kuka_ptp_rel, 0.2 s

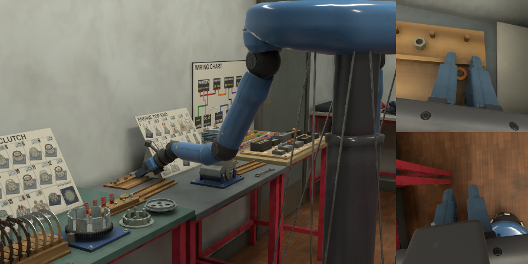R joints 32 -14 143 1 -98 20, 364 -390 923, 44 -26 -86, -74 -65 -18, 17. L joints 15 24 62 -29 -36 -144, 712 447 806, 67 47 -57, 58 -82 0, 17. Torso joints 643. Base. Camera -1345 1064 1349, 90 -39 -17, -40 -92 0

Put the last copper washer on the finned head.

L: GRIP(14.3)
